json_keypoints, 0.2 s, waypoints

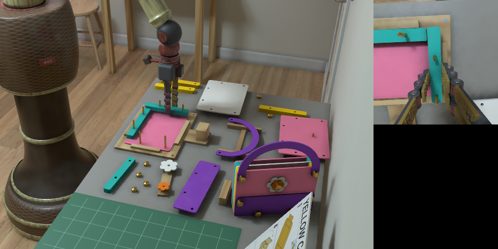R 641 287 52, -2 0 -100, -65 76 1, 23. Base. Camera 1889 -445 973, -69 44 -57, 54 84 0
{"arm": {"points": [643.6, 287.5, 171.9, 655.1, 270.5, 51.7, 627.1, 303.4, 52.1]}, "base": [0.0, 0.0, 0.000]}

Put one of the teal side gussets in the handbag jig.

{"arm": {"points": [643.2, 287.1, 165.0, 654.3, 271.2, 44.8, 627.9, 302.3, 45.2]}}
